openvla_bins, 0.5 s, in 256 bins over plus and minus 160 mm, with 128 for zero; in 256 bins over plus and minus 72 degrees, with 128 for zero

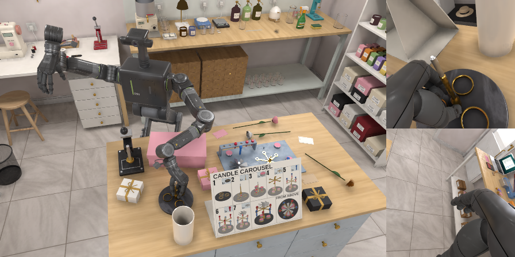R -626 -202 1297, -2 74 67, -21 65 -73, 96, tips 15 -12 123, 21 106 124, 4 106 125, -13 107 122, -28 104 102. L -80 319 1356, -18 91 37, -90 -30 31, 3, tips 15 -33 124, 16 -58 126, 7 -44 68, -10 -40 60, -21 -40 54. Base. Camera 1186, 2 -74 -67

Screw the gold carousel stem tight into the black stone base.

129 128 128 128 128 128 255 128 128 128 128 128 128 128 128 128 128 128 128 128 128 128 129 129 125 126 166 163 0 128 127 128 128 130 127 128 127 125 128 127 127 128 127 127 128 128 128
